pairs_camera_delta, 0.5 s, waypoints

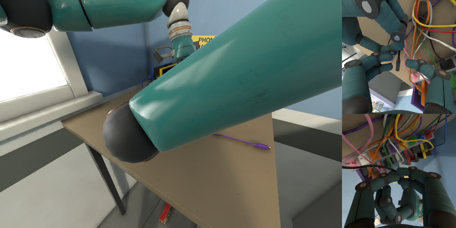R 18 -55 366, 26 -33 91, -89 -45 9, 0, tips 0 -7 129, 12 3 130, -12 4 131. L 57 -54 358, 21 95 22, 3 -23 97, 23, tips 0 21 129, 12 -19 131, -12 -20 131. Base. Head 29 32. Camera 252, 0 -85 -53

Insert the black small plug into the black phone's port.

R: position x=+0 y=+0 z=+0 thumb thumb_x=+0 thumb_y=+9 thumb_z=-6 index index_x=+0 index_y=-6 index_z=-4 middle middle_x=+0 middle_y=-8 middle_z=-5 | L: position x=-1 y=-2 z=+0 rotation rx=+0.0 ry=+0.3 rz=-0.4 grip=-10 thumb thumb_x=+0 thumb_y=-5 thumb_z=+0 index index_x=+0 index_y=+6 index_z=+0 middle middle_x=+0 middle_y=+6 middle_z=+0 | base forward=+0 left=+0 turn_left=+0.0
